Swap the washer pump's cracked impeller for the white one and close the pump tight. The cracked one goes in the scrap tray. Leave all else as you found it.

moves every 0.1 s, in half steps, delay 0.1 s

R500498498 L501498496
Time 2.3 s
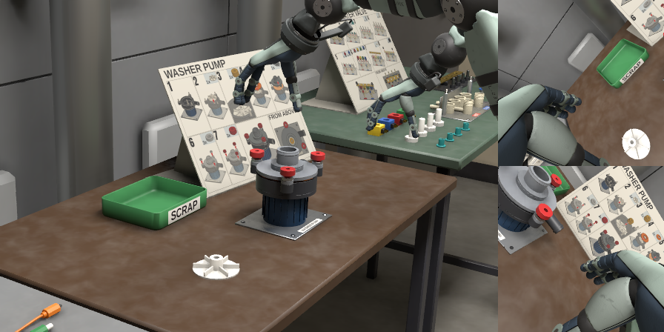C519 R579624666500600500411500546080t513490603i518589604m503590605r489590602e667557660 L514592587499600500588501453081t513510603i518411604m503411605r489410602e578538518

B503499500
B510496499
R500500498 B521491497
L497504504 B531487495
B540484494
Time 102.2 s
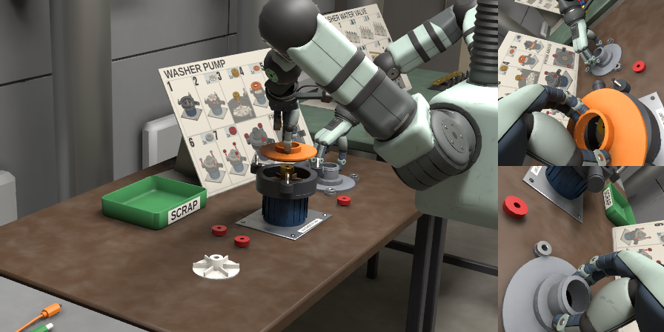C519 R551659705500600500414500448043t512511605i520567605m505566606r491536547e627568713 L524625637500600500492500400046t512490604i520432605m505432605r492464546e520554546

R496436487500502500500t501513499i499493500m500493499r500499505 L498502388500522500500e509544392
R485426465500512500500t500502500i500498500m500498500r500500502 L499512392500526500500
R475428441500526500500t500501500i500499500m500499500r500500501 L498528398498528500500
R468434424500544500500t500498500i501500500 L500552415498530500500
R466440420502558500500i500499500 L501574433498530500500
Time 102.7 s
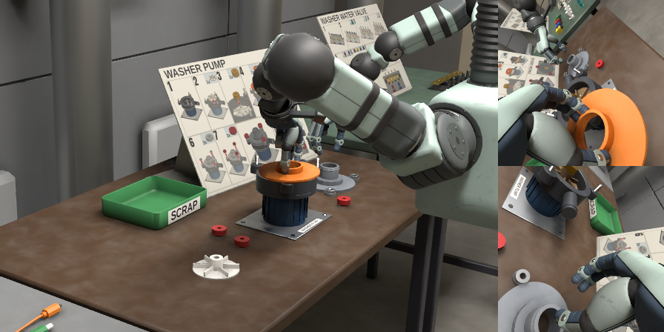C519 R547642696500600500408500460036t513515604i520564605m505563605r492534555e630558706 L523629607500600500469500405046t512490604i520433605m505432605r492464546e523569515

R463446415502570500500 L500592447498530500500
R463452415500578500500e436430421 L501596458500528500500
R461462413500582500500e414442415 L499590467500524500500
R461472413502584502500e393460410 L500576476500520500500
R460482410502584502500e381468384 L500558486500516502500
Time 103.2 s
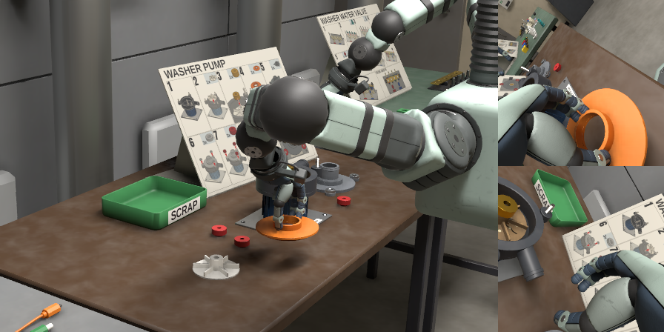C519 R538631676501600500402501518035t513515604i520563605m505563605r492534555e618544691 L523651596500600500448500414046t512490604i520432605m505432605r492464546e520577513

R456488408499582504500e383478356 L503540494500510502500
R458496406500574502500e399496350 L502518500t502485498
R461500405502564502500e413516360 L504506501500502500500
R472510425500550502500e434526394
R483522455500534502500
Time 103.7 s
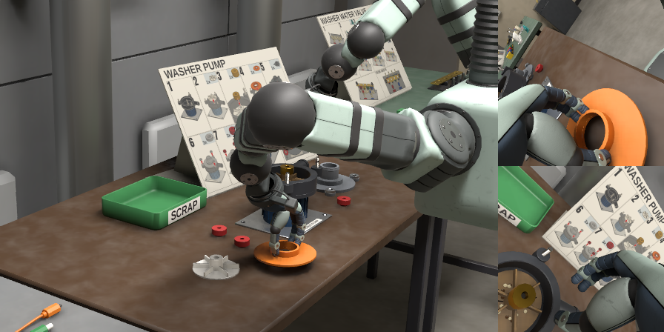C519 R526629648500600501439500579035t513515604i520563605m505563605r492534555e588542651 L523661594500600500441500419046t513490604i520432605m505432605r492464546e517579516

R493518483500518502500
R499508496
R502500500
hold
hold
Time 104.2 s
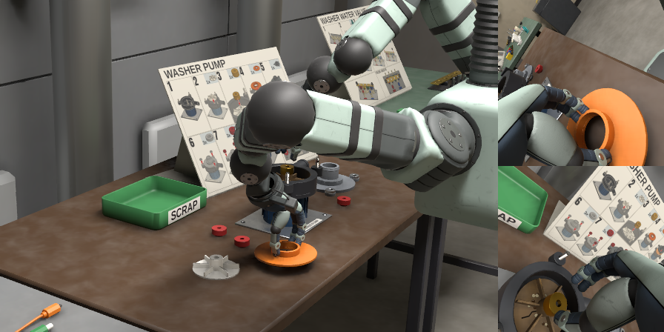C519 R524632644500600500449500586035t513515604i520563605m505563605r492534555e584544647 L523660594500600500441500419046t514490604i520432605m505432605r492464546e517579516

hold
hold
R505498505 L503496505
hold
L504498503
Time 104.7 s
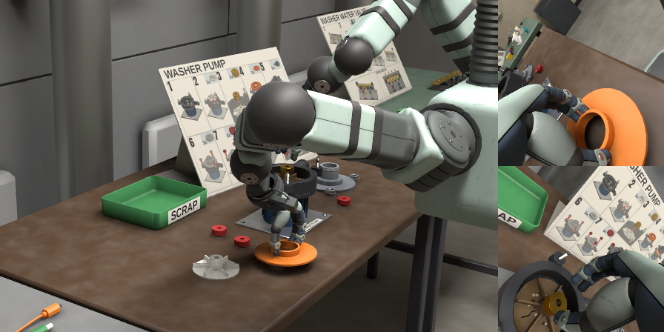C519 R524632645500600500448500586035t513515604i520563605m505563605r492534555e585544647 L523660595500600500441500419046t514490604i520432605m505432605r492464546e517579517

hold
R502500500
hold
L502504500t500485498i499507500m500508498
L502508500
L502508500
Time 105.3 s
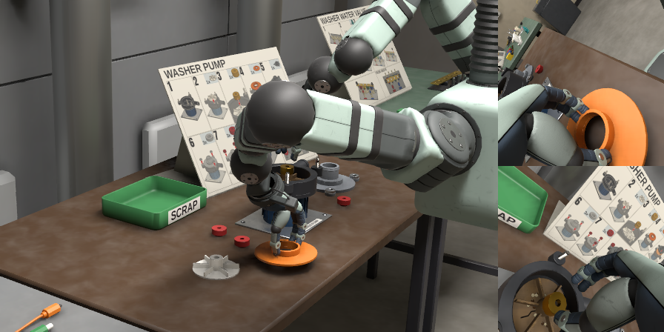C519 R524632645500600500448500586035t513515604i520563605m505563605r492534555e584544647 L523661595500600500441500419046t513490604i520432605m505432605r492464546e517579517

L502508500
L504508501
L504508501
L504508501
L502508500
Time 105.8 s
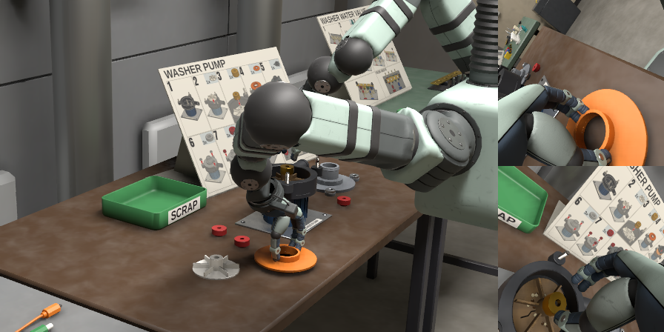C519 R524632645500600500448500586035t513515604i520563605m505563605r492534555e584544647 L523664595500600500441500419046t513490604i520432606m505432605r492464546e516580518

L502498500
hold
hold
hold
hold
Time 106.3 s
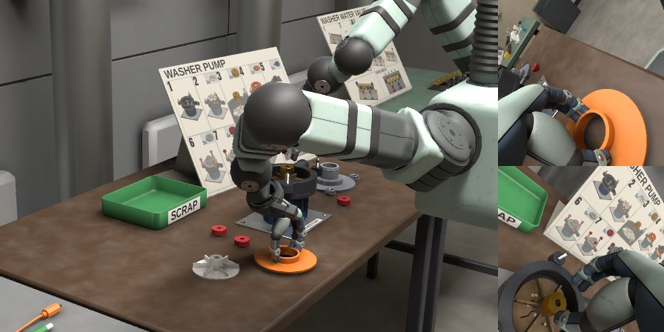C519 R524632645500600500448500586035t513515604i520563605m505563605r492534555e584544647 L523664595500600500441500419046t513491604i520433606m505433605r492464546e516580518

hold
R504516499 Lt499486499i499506500m500507499
R504534499t500501500i500498500m500498500 Lt500494500i500502500m500503500
R502538498t500505500i500495500m500495500e470524507 Lt500501500i500499500m500499500
R502532500i500495500m500495500e471526516 Li500500499m500500499
R502518500i500495500m500495500e482518513 L502498500i500499500m500500499
